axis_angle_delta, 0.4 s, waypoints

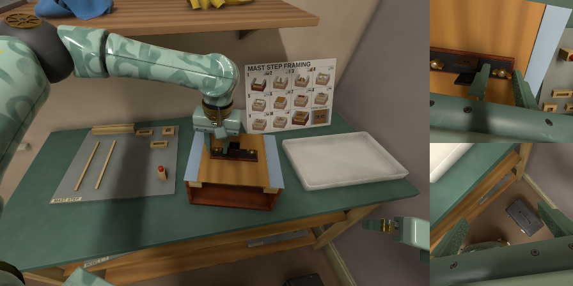R 442 -311 103, 42 1 -91, 0 -100 -1, 110. L 500 143 166, 0 0 -100, -17 99 0, 36. Base. Head 20 46. Camera 164 28 551, 65 24 -72, 34 -94 0

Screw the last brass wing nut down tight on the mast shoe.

right position: 0.0 0.0 0.0
left position: 0.0 0.0 0.1; rotation: -0.01 0.00 1.00 40.1
base: 0.0 0.0 0.0
